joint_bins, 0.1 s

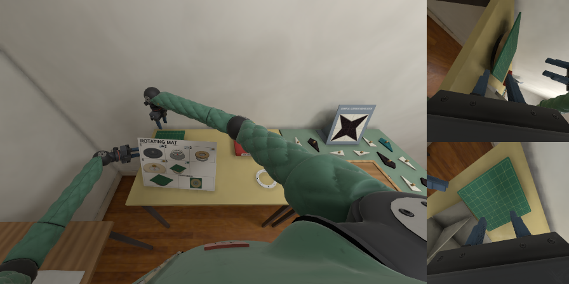R joints 63 5 -66 66 -124 96 -6, 897 128 195, 0 0 -100, 86 -51 0, 52. L joints 20 41 -28 83 109 -53 12, 810 293 71, 35 -85 -39, 15 -36 92, 36. Torso joints 857. Base. Head -14 48. Camera 142 -14 814, 64 -17 -75, -25 -97 1

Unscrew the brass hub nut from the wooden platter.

128 128 129 128 127 129 133 120 128 127 128 128 128 128 128 83 128 128 128 128 128 128
